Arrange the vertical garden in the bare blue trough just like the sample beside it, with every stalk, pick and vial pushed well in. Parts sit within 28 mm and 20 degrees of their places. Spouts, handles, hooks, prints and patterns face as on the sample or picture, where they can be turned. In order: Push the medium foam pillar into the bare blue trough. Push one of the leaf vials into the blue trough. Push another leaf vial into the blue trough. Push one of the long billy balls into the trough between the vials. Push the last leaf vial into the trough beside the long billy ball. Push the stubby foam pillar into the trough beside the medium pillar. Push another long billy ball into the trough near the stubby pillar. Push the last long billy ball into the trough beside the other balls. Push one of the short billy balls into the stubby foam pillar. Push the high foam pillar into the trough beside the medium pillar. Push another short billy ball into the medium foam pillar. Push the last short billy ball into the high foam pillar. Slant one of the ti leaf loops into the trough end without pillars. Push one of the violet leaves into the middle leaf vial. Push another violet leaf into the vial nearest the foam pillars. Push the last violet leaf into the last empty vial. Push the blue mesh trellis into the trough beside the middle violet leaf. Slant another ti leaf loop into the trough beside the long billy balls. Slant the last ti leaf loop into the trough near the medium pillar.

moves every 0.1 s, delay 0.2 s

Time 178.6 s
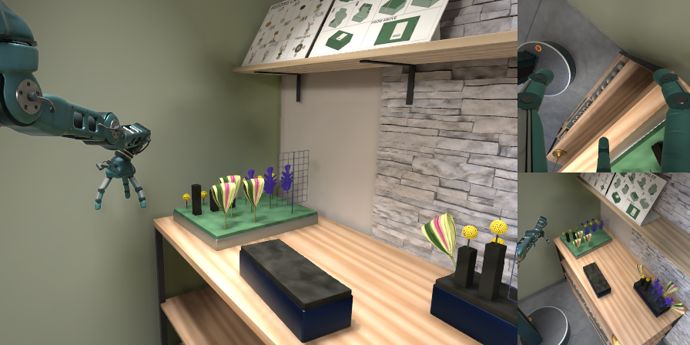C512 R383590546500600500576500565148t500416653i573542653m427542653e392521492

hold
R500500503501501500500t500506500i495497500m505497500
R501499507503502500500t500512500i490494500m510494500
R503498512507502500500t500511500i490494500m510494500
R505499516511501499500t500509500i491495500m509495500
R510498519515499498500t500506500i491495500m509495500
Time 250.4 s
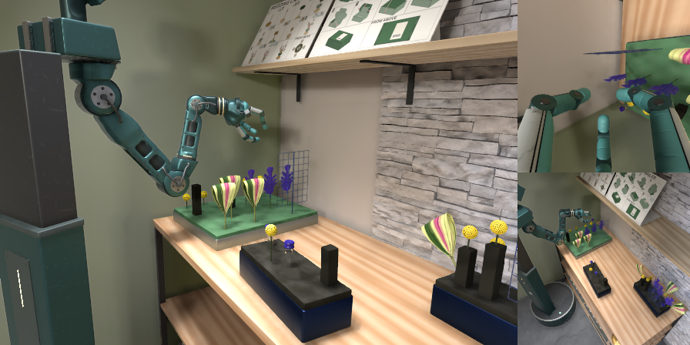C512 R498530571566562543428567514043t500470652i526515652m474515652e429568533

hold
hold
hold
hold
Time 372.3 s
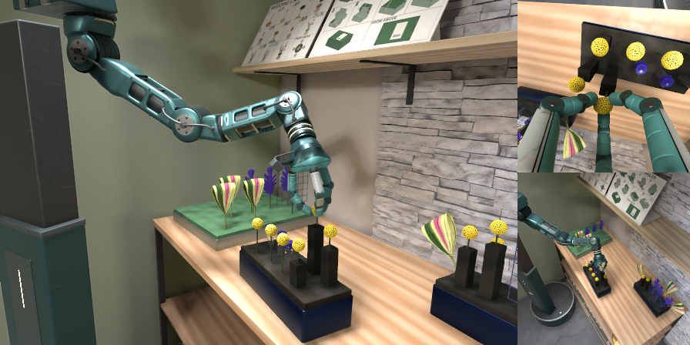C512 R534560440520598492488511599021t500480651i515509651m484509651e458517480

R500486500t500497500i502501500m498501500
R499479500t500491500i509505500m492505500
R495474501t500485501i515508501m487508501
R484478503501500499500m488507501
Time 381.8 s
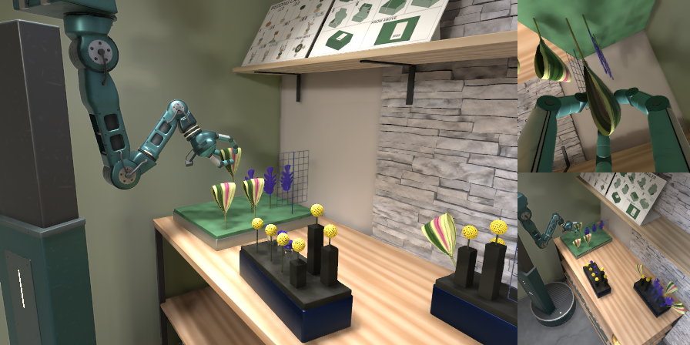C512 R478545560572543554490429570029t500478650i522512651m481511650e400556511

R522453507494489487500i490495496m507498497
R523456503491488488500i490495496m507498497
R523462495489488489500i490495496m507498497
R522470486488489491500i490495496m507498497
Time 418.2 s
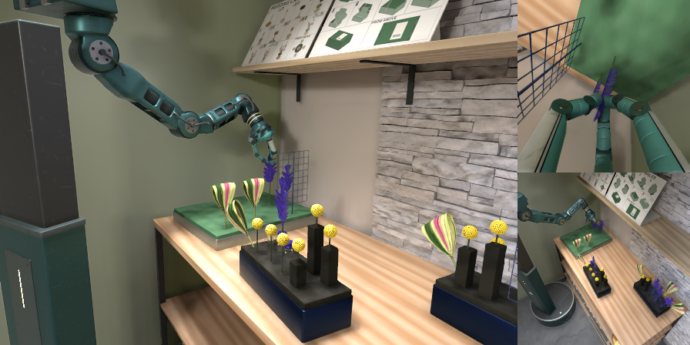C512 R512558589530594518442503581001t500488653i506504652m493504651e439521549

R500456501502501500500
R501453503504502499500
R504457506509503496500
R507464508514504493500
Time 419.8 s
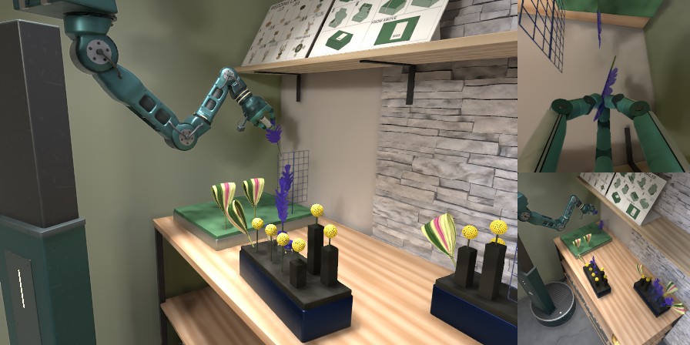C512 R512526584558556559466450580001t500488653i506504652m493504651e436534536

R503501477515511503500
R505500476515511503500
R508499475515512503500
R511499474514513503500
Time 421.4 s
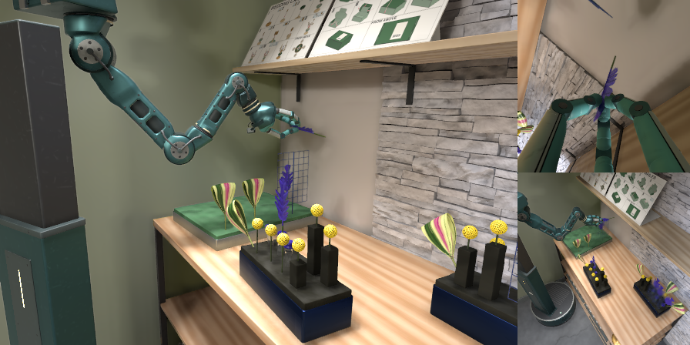C512 R533522542590528533523404518001t500488653i506504652m493504651e442537514

R514500475513514506500
R514501475513514506500
R513502475512514506500
R512501476512514506500
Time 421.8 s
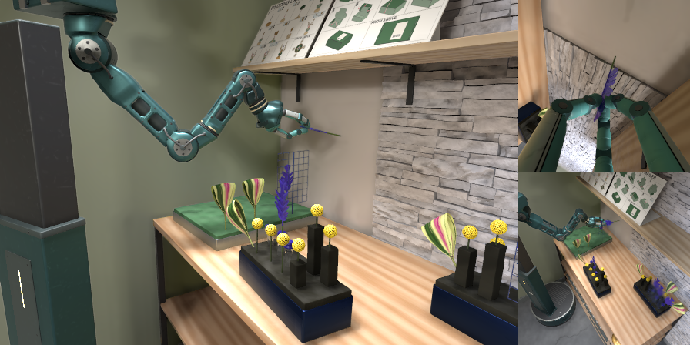C512 R539522531593531519532406494001t500488653i506504652m493504651e446534510

R510502476512514506500
R510503476511514507500
R509504477511514507500
R509504477511514507500
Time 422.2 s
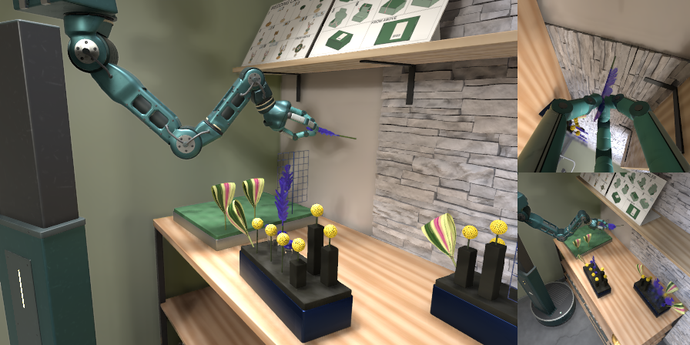C512 R544523520593537506537412471001t500488653i506504652m493504651e450531506

R508505478512514507500
R507505478512514507500
R505505479511514508500
R505506479510514508500
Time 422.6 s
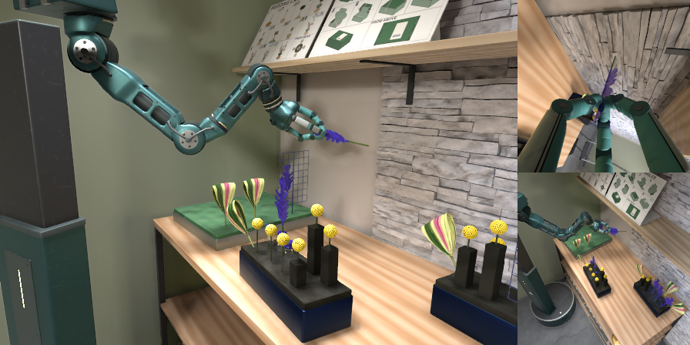C512 R548525510588546494537423449001t500488653i506504652m493504651e453527502

R504506480510514508500
R503506480511514508500
R502505481511513509500
R501506482510514509500
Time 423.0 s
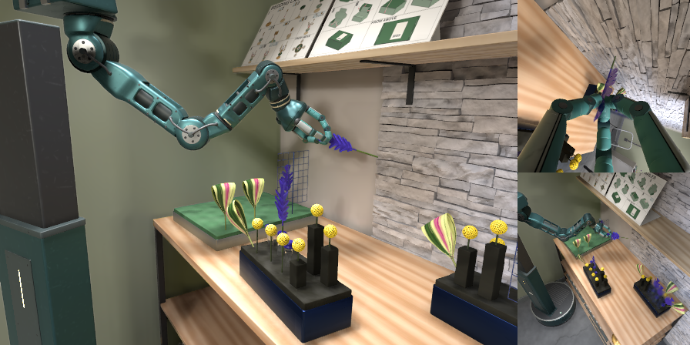C512 R549528501580558485533436431001t500488653i506504652m493504651e457523498

R500506482510514509500
R499506482510514508500
R498505482510514508500
R497505482510515509500
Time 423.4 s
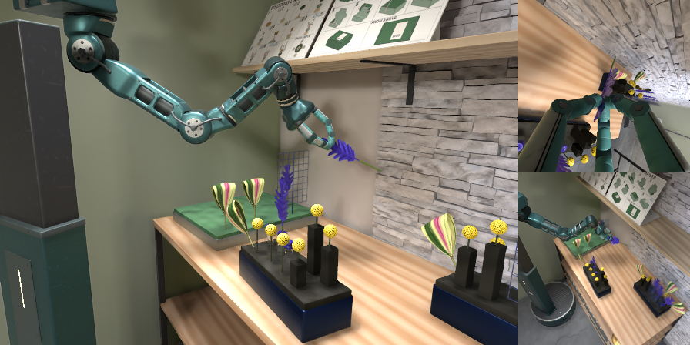C512 R549531493568570480525452416001t500488653i506504652m493504651e460518494

R496505482510515509500
R495504482509514508500
R493504482509514508500
R492503482509515508500
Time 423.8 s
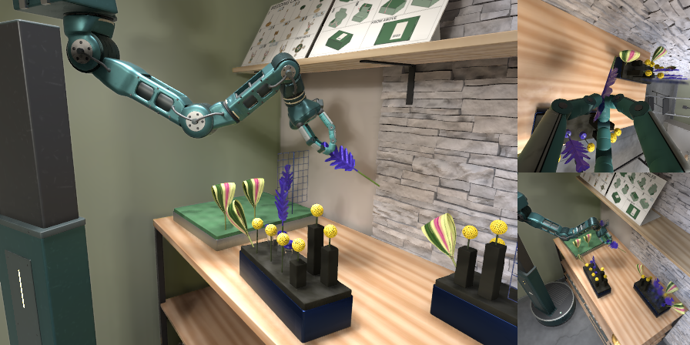C512 R548534485554581478510467406001t500488653i506504652m493504651e462514489

R492503482509515508500
R492502483510515507500
R491502483510516507500
R490502483509516507500
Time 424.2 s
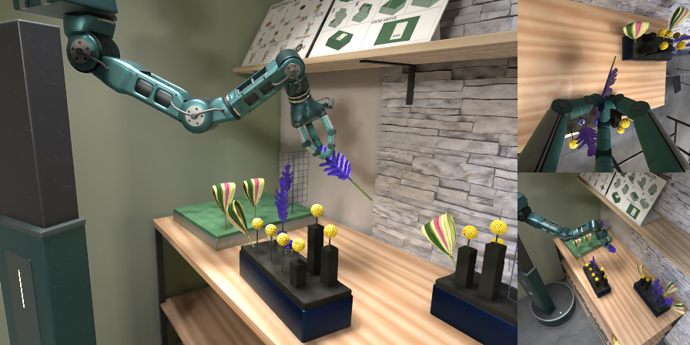C512 R544535478539590479493480402001t500488653i506504652m493504651e463510484

R489501483509515507500
R489500483509515507500
R488500483510516506500
R488500484510516506500
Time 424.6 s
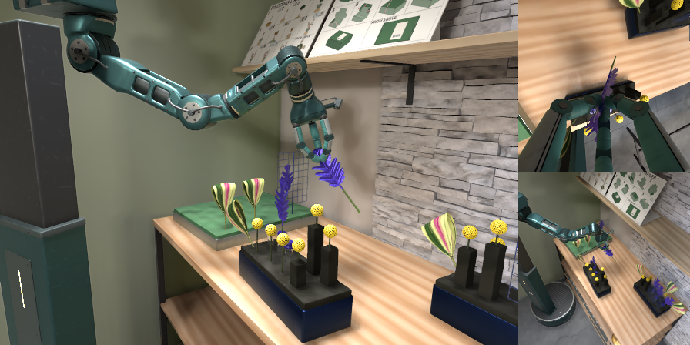C512 R539536471525596485472492404001t500488653i506504652m493504651e463508478

R488500484510515506500
R488499484509515507500
R488499484509515507500
R489498486509515506500
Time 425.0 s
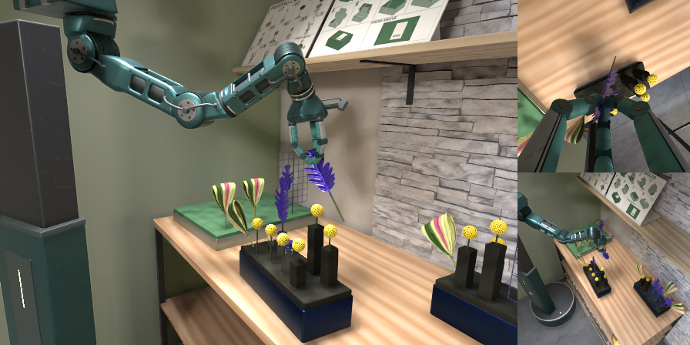C512 R534536464514599494451502413001t500488653i506504652m493504651e461507472

R493498491506509504500
hold
R500500500500500500500
hold
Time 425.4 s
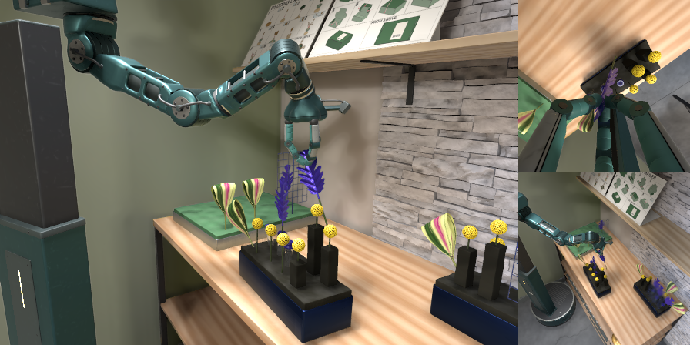C512 R530536459506600503437506423001t500488653i506504652m493504651e460505469

R499500500501501500500
R495499494504506503500
R491498487508512506500
R489497484510514508500
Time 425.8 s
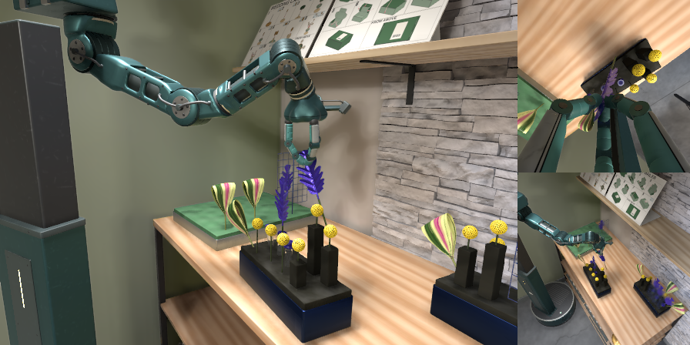C512 R530536459506600504436507424001t500488653i506504652m493504651e460505468

R488497484511514508500
R488497485511514508500
R487498486510513508500
R488498488509511508500
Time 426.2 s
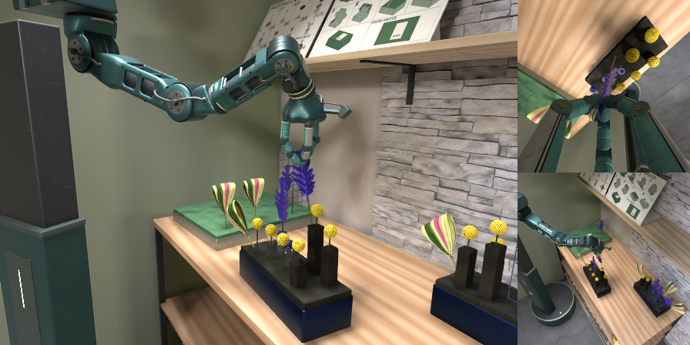C512 R525535453497598519421509439001t500488653i506504652m493504651e458501461

R490500490508509507500
R492504491505506505500
R495506493502503503500
R498504496
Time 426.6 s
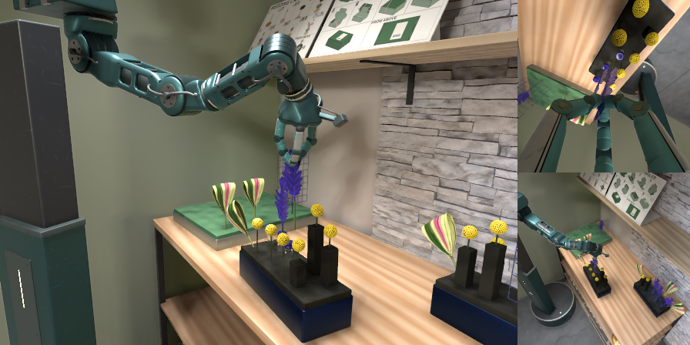C512 R520534449490594532412507453001t500488653i506504652m493504651e456498456

hold
hold
R500500501500500500500
R499501501
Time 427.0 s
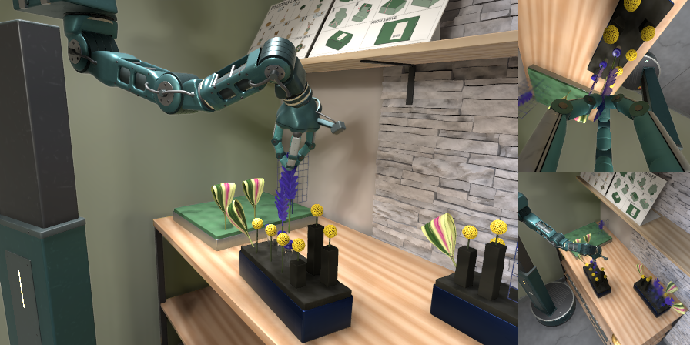C512 R519536447489594533411506455001t500488653i506504652m493504651e456498456

R500506500
R500510499
R500511499
R500510500
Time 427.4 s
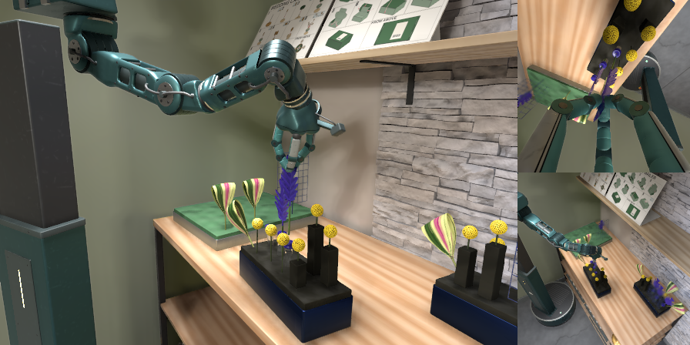C512 R519538447489594533411506455001t500488653i506504652m493504651e456498456

R500509500
R500509500
R500509500
R500511500
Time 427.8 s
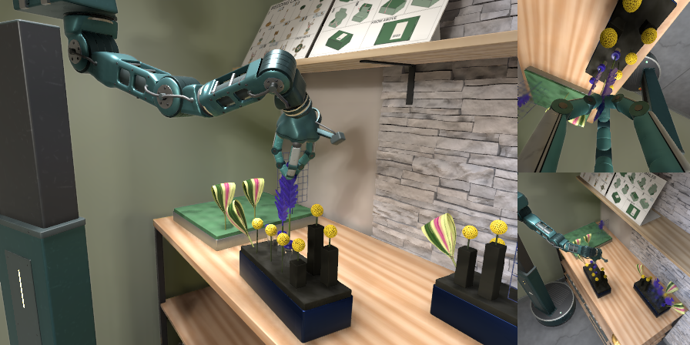C512 R519542447489594533411506455001t500488652i506503652m493504651e456500456

R500513500
R500516500
R500518500
R500518500
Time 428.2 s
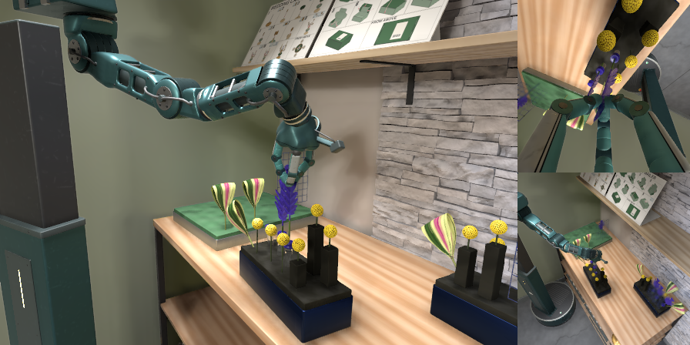C512 R519547447489594533411506455001t500488652i506503652m493504651e455501456

R500517500
R500515500
R500509501
hold
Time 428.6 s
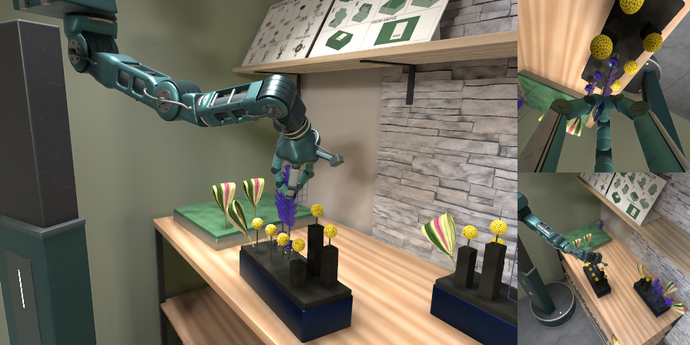C512 R519554447489594533411506455001t500488652i506503652m493504651e455502456

hold
R500500500
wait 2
R500499500
R500498500t500504497i495497496m504498497
R500497500t500494499i506504499m493504500
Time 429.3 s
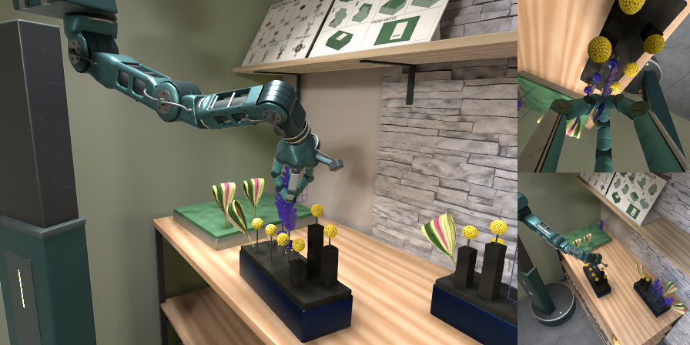C512 R519555447489594533411506455001t500488652i506503652m493504651e455502456

R500496500t500489500i514508500m486508501
R500491500t500488501i514508501m486508502
R500485500t500493500
R500478500t500498500
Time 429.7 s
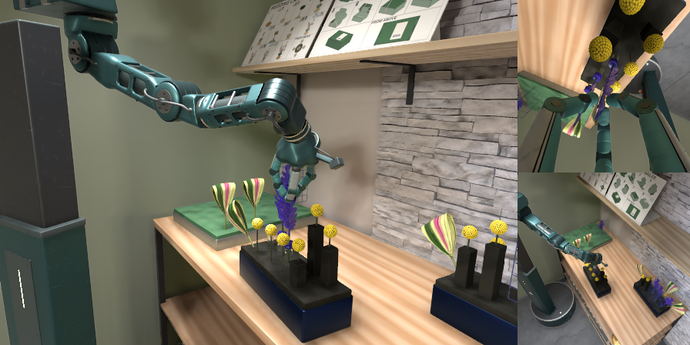C512 R519553447489594533411506455024t500478652i517510652m483510652e455502456

R499474502
R500474509501499499500
R500478520500499499500
R501486535499498498500
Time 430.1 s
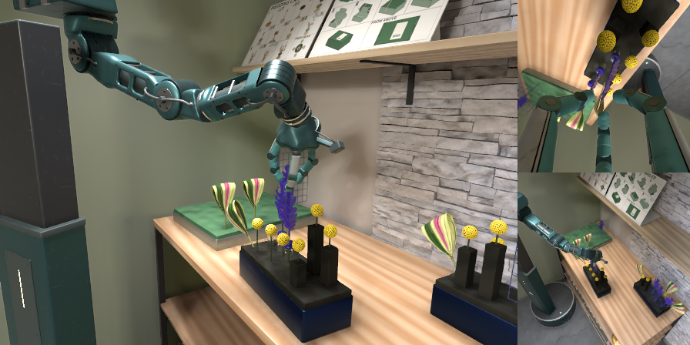C512 R519543448490594534411507454032t500476652i521512653m479512653e455502457

R501492547499497497500
R501496555499495496500
R502497556499495496500
R503498556498495495500
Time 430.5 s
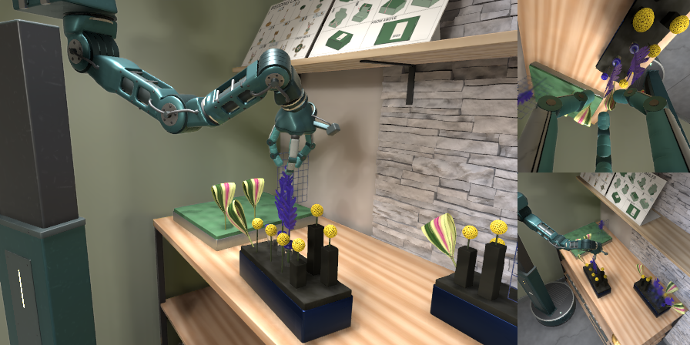C512 R520538466493595531414510450032t500476652i521512653m479512653e455512466

R503499556498494495500
R503499557498493494500
R503499557498493494500
R504499556498493494500
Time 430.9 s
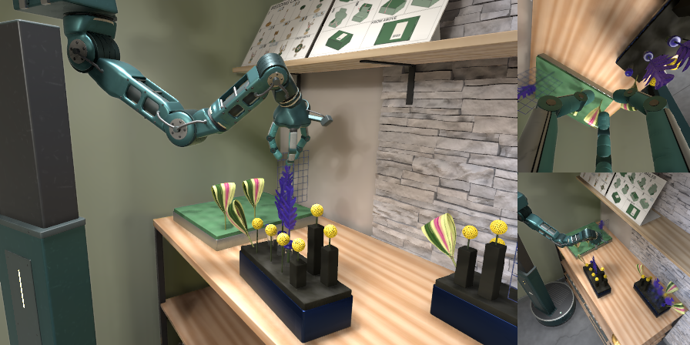C512 R522538490497596528419514443032t500476652i521512653m479512653e456520480

R504499556498493494500
R504498556498493493500
R504498556498493493500
R504498556498493493500
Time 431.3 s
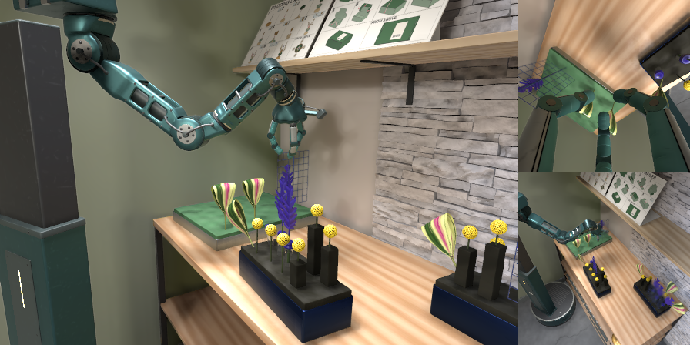C512 R523537513504597524427519434032t500476652i521512653m479512653e456524493

R504497556497493493500
R504497556497493492500
R504497556498493492500
R504498556498493493500
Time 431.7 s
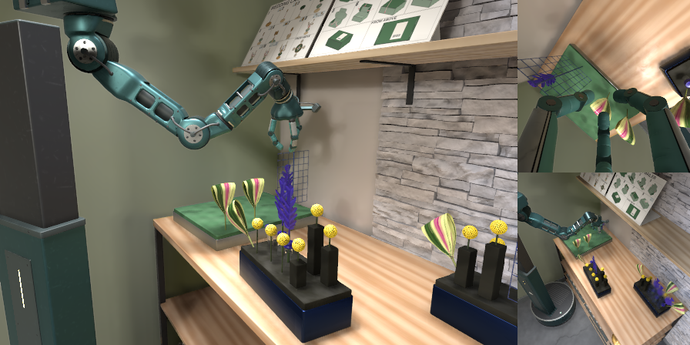C512 R526536537512597521437523426032t500476652i521512653m479512653e455524507

R504497556498493493500
R504497556498493494500
R503498556498493494500
R503499557498494494500
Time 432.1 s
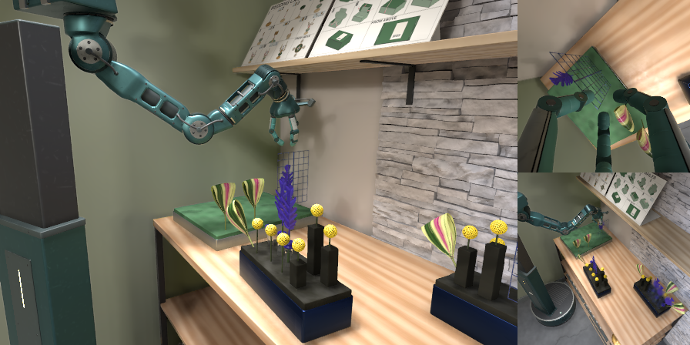C512 R527535560518596519447526419032t500476652i521512653m479512653e455521520

R502501556498494494500
R502507555498495494500
R502514553499495494500
R502524547499496495500
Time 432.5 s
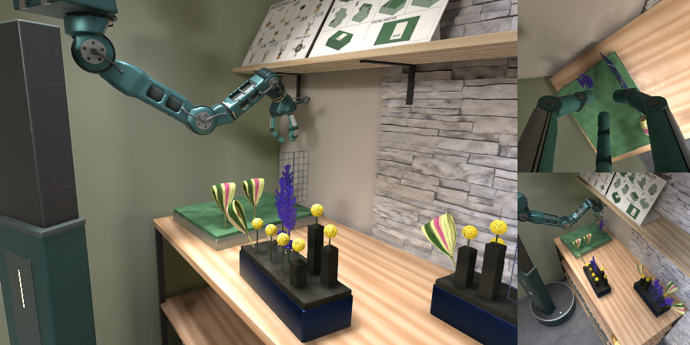C512 R529536584525595517456527414032t500476652i521512653m479512653e454516533

R502532538499496496500
R501535525
R500532513501499498500
R500525504
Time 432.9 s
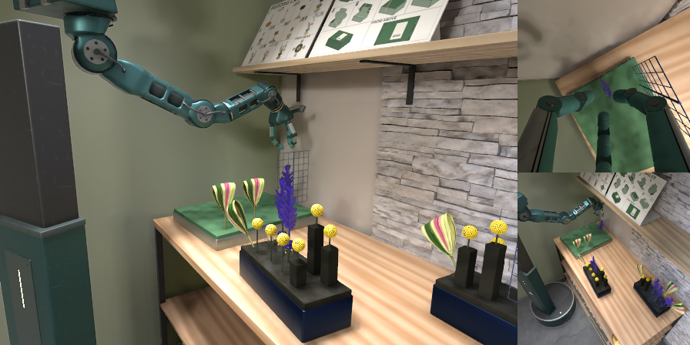C512 R530548601529594517463527411032t500476652i521512653m479512653e452512541

R500517501
R500508500500500500500
hold
hold
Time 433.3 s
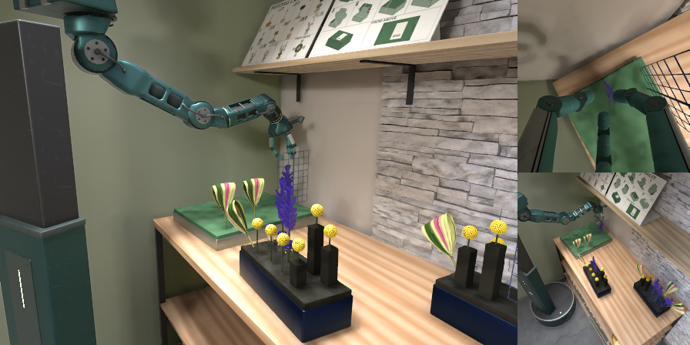C512 R530556602530594518463528411032t500476652i521512653m479512653e451514541

hold
R501506499t500501500i499499500m502499499
R501512499t500504499i494497498m506496498
R501518499t500502500i498499500m502499500
R501521500t500502499i498499499m502499499
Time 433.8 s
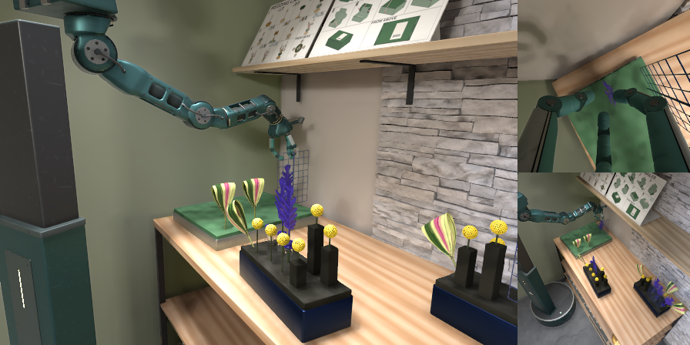C512 R530558602529594517463528411031t500477652i520512652m479512652e451514541

R500522500t500505499i495497498m505497498
R500521500t500501500i499499500m501499500
R500519500t500502499i496498499m504498499
R500515500t500498501i503502502m497502502
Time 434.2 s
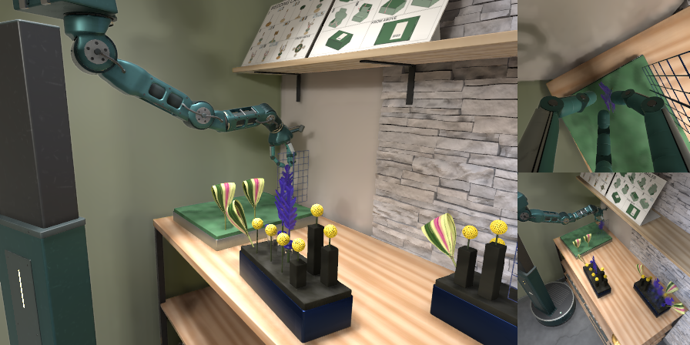C512 R530566602529594517463528411020t500481651i516509651m484509651e451514541

R500508500
hold
hold
hold
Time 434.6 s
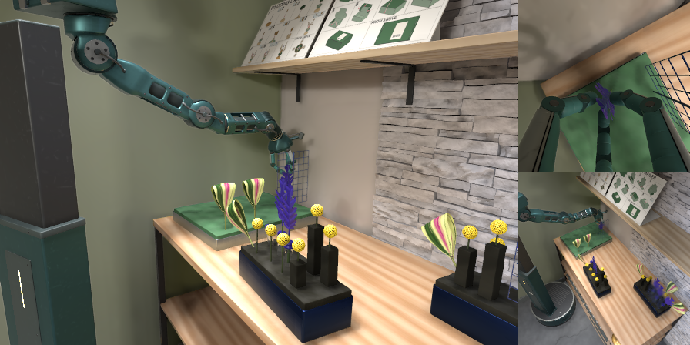C512 R530571602529594517463528411024t500480652i518510653m482510653e451513541

Rt500504500i495497500m505497500
hold
Rt500505500i495497500m505497500
Rt500504500i495497499m505497499
Rt500504501i495497500m505497500
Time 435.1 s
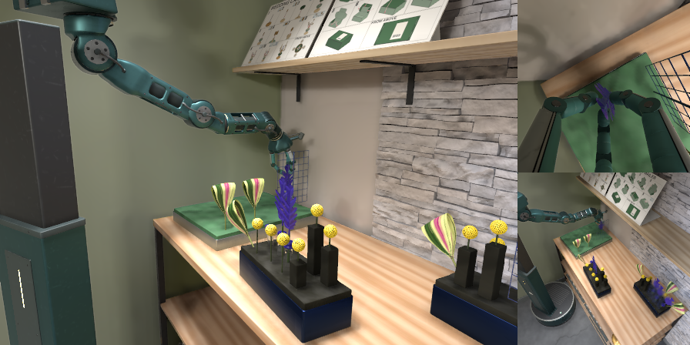C512 R530571602530594517463528411017t500483652i514508653m486508653e451513541

Rt500504500i495497500m505497500
Rt500505500i498499500m505497500
Rt500506499i500500499m506496499
Rt500501499i496498498m504498498
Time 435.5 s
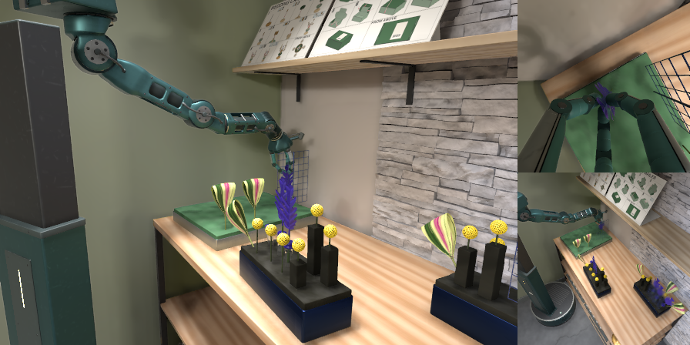C512 R530571602530594517463528411008t500488653i510506653m489506654e451513541

Rt500503498i491495496m507496496
Rt500506497i486492493m510495494
Rt500508496i486492492m511494493
R500496500t500507496i486492492m511494493
R500490500i487493492
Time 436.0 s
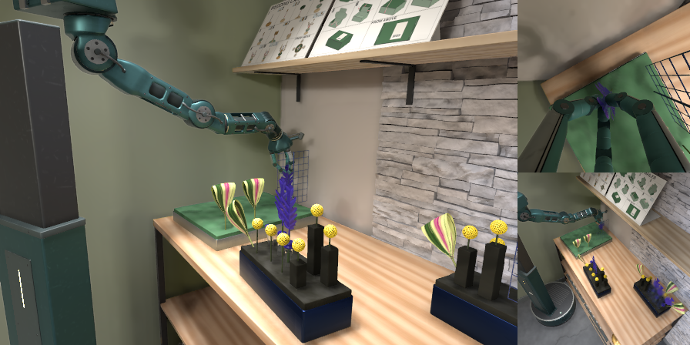C512 R530571602529594517463528411003t500491652i510506653m492504653e451513541

R500483500m510495494
R500478499m510495494
R500477499
R499479499m510496494
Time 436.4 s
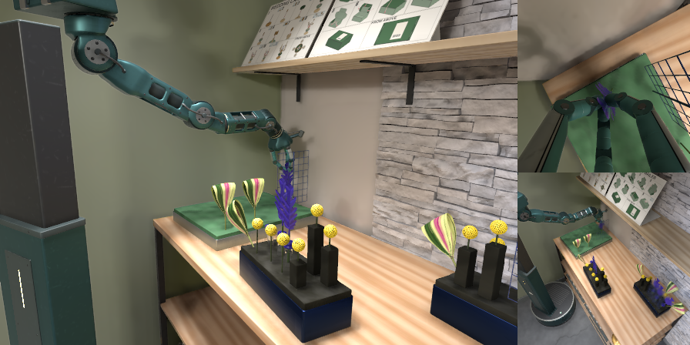C512 R530567602529594517463528411002t500492651i510506653m493504652e451514541

R499486500m510496494
Rm510496494
Rt501504498i489493494m508497496
Rt501503499i490494495m506499497
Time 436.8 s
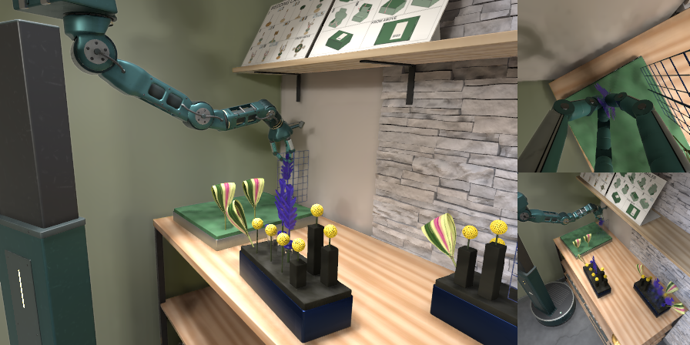C512 R530559602530594518463528411002t500492651i510506653m493504652e451514541

Rm506499497
R500496499t500504498m507496496
R499489499
R499479496
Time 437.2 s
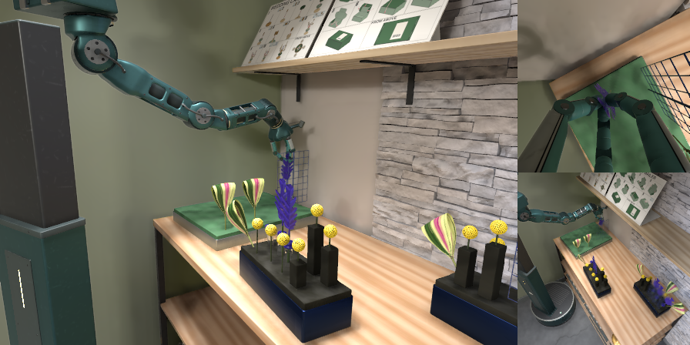C512 R530560602529594517463528411002t500491652i510506653m493504652e451514541

R499470492
R497464482
R495462470
R486464464
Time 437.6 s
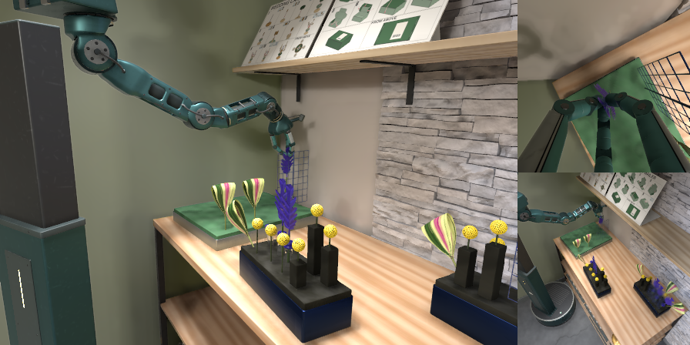C512 R530550600530594518463528411002t500491652i510506653m493504652e451515539

R474468465499501499500t500505497i488493493m509495494
R460476471498502497500t500506497i487493493m510494494
R451483477496504493500i487492492
R451487476495506491500t500506497m510494494
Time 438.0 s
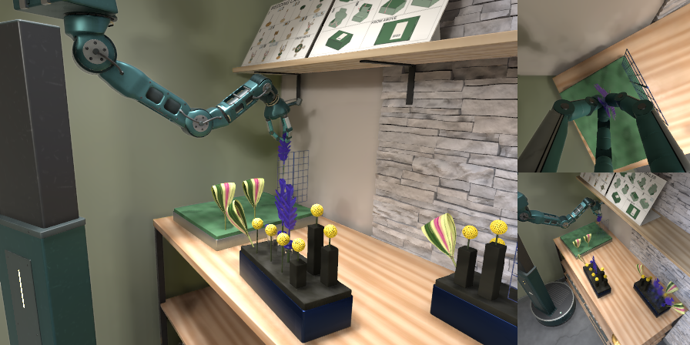C512 R522535585532593517463529412002t500492651i510506653m493504652e447524533

R459488468494506490500
R474488457494506490500
R491488449494505490500
R504488445494504491500
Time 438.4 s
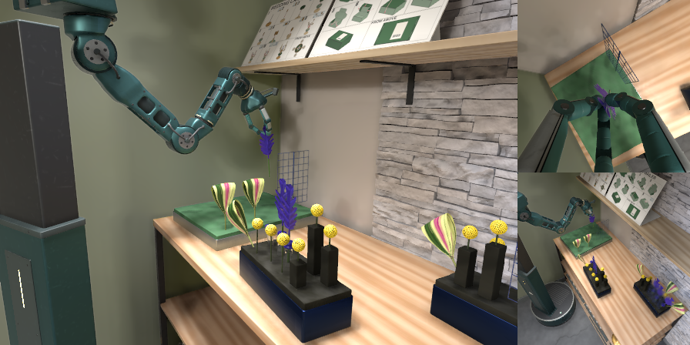C512 R504529573545589508460529413001t500492651i510506653m494504652e436536530

R511487445494504491500
R514486447494504491500
R516486449494503491500
R517486449495503491500
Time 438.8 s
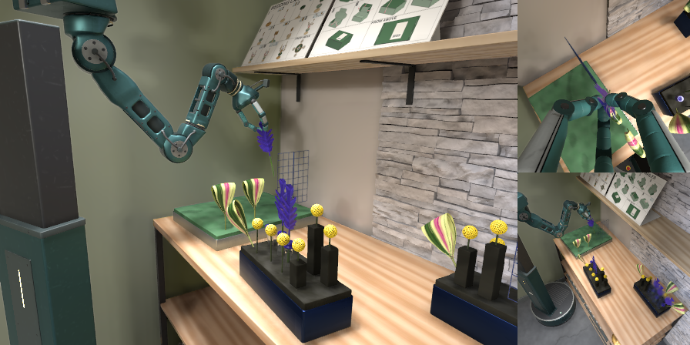C512 R506523550558582499459528413001t500492651i510506653m494504652e437539521

R518485449495503491500
R519485449495502491500
R519484449495502491500
R518486448495502491500
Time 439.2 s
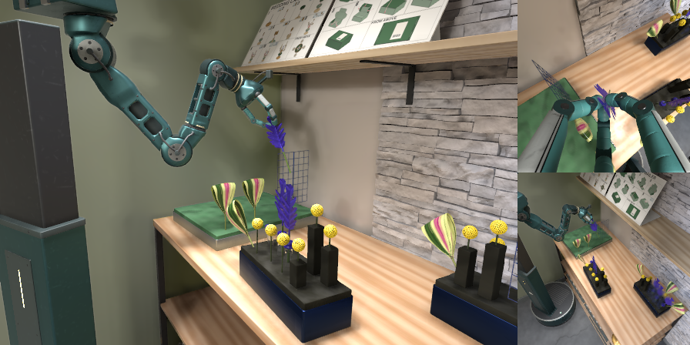C512 R513517528568573491459527413001t500492651i510506653m494504652e440539511

R517487448495502492500
R515491448496501494500
R513497446498501496500
R511505449499501498500
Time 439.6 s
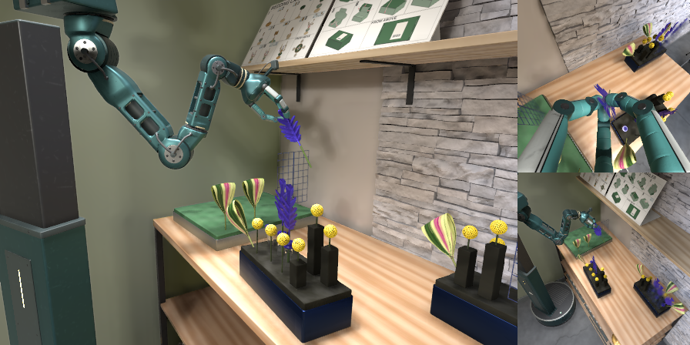C512 R521511506576564484460526412001t500492651i510506653m494504652e442538498

R509511457
R505516471
R502517485
R501513494
